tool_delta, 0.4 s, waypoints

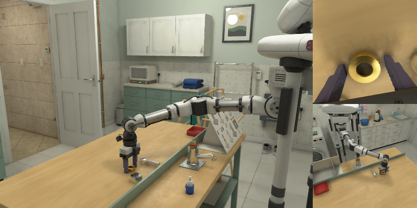R -127 573 1152, 1 100 0, 49 0 87, 63. Base. Camera 1407, 0 21 98, 100 0 0

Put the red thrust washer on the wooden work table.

R496504444500500500489 B500500500
